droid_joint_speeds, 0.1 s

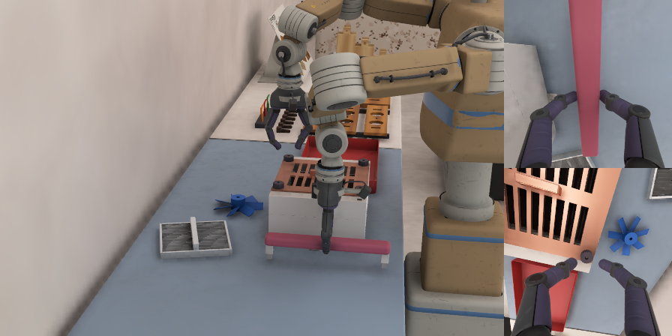R joints 102 0 -111 69 -74 18 148, 440 -94 949, 0 -1 -100, 98 21 0, 33, tips 0 -25 146, 0 25 147. L joints 91 29 -119 115 -63 -12 83, 314 227 838, 0 0 -100, 0 100 0, 29, tips 0 24 146, 0 -22 146. Torso joints 537. Base. Camera 219 1773 1576, 16 -93 -35, -99 -17 0

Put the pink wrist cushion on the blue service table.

[0.00, 0.00, 0.00, 0.00, 0.00, 0.00, 0.00, 0.74, 0.000, 0.000, 0.000, 0.000, 0.000, 0.000, -0.06, -0.01, -0.02, -0.07, 0.04, -0.03, -0.05, 0.89, 0.000, 0.035, 0.011, 0.000, -0.052, 0.016, 0.000, 0.000, 0.000, 0.00]
